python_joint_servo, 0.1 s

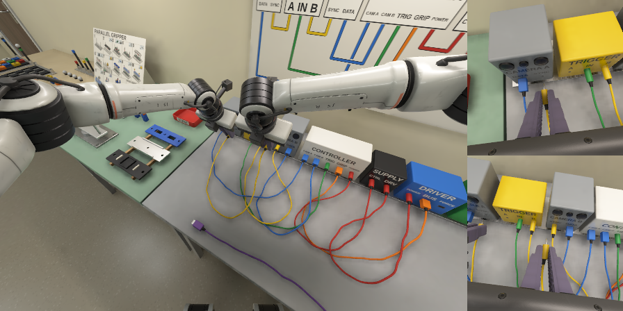R joints 100 18 -107 97 -110 85 -69, 547 -107 110, 43 -25 -87, -51 -86 0, 12. L joints 91 13 -108 64 -94 46 -154, 668 16 53, 43 -26 -87, -52 -86 0, 11. Torso joints 333. Base. Head 0 48. Camera 149 0 500, 67 0 -74, 0 -100 0
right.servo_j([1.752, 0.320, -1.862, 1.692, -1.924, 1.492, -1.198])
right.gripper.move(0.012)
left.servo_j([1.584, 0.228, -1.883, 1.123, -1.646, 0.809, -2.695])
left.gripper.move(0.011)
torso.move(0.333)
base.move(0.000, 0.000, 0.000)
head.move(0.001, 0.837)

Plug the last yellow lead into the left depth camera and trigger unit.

right.servo_j([1.752, 0.320, -1.862, 1.693, -1.925, 1.492, -1.198])
right.gripper.move(0.000)
left.servo_j([1.572, 0.205, -1.879, 1.081, -1.640, 0.806, -2.713])
left.gripper.move(0.000)
head.move(0.002, 0.837)
